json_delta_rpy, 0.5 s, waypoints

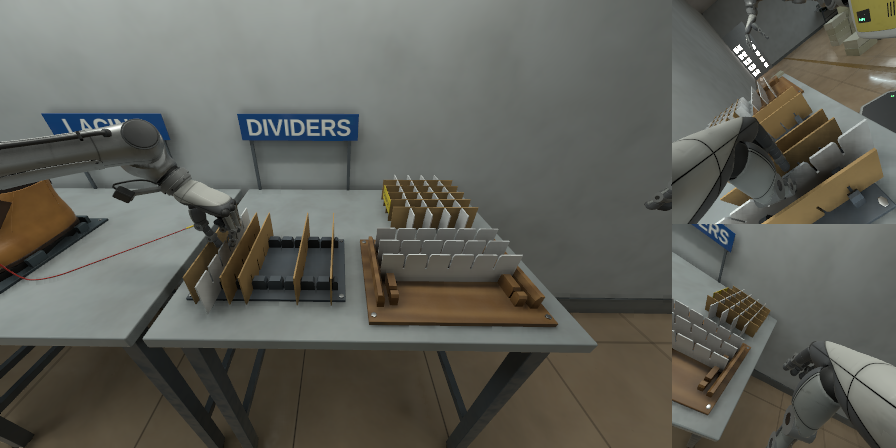R 503 -449 251, 0 0 -100, 100 0 0, 104, tips 9 -10 133, 25 112 135, 7 113 135, -11 113 131. L 551 339 90, 1 -5 -100, -14 99 -5, 5, tips 16 -35 134, 17 -66 136, 7 -47 80, -11 -43 71. Base. Head 9 33. Camera 141 14 439, 83 13 -55, 15 -99 0

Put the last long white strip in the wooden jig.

{"right": {"position": {"x": 0.1, "y": -0.2, "z": -0.2}, "rotation": {"roll": 0.1, "pitch": 0.0, "yaw": 0.0}, "thumb": {"thumb_x": 0.0, "thumb_y": 0.1, "thumb_z": 0.0}, "index": {"index_x": 0.0, "index_y": -0.1, "index_z": 0.0}}, "left": {"position": {"x": 0.0, "y": -0.4, "z": -10.6}, "grip": 0.01, "thumb": {"thumb_x": 0.5, "thumb_y": -3.5, "thumb_z": 0.0}, "index": {"index_x": 0.5, "index_y": 3.5, "index_z": 0.0}, "middle": {"middle_x": 0.0, "middle_y": 0.4, "middle_z": -0.7}, "ring": {"ring_x": 0.0, "ring_y": 0.2, "ring_z": 0.1}}, "base": {"forward": -0.1, "left": -0.1, "turn_left": 0.0}}
